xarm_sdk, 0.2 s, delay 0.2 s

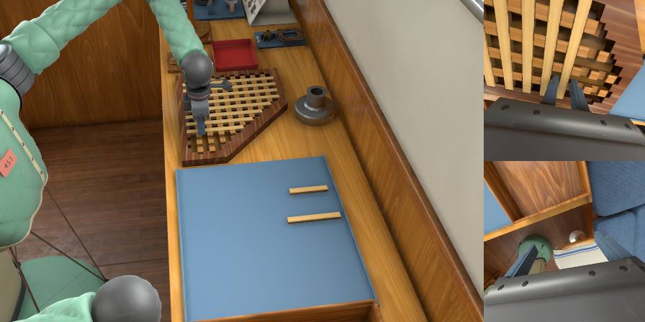R 568 -609 1074, 0 0 -100, 0 -100 0, 110. L 612 216 878, 0 0 -100, 12 -99 0, 23. Base. Camera 706 -942 1871, 2 71 -70, 100 -2 0
right.set_servo_cartesian([567.6, -609.3, 1073.9, -179.9, 0.1, 0.0])
right.set_gripper_position(850)
left.set_servo_cartesian([612.4, 216.1, 878.0, 180.0, 0.1, 6.7])
left.set_gripper_position(176)
base.move(0.0, 0.0, 0.0)

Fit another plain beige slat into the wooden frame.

right.set_servo_cartesian([567.1, -608.8, 1074.4, -179.9, 0.1, 0.0])
left.set_servo_cartesian([624.4, 203.9, 898.5, 179.9, 0.2, 6.8])
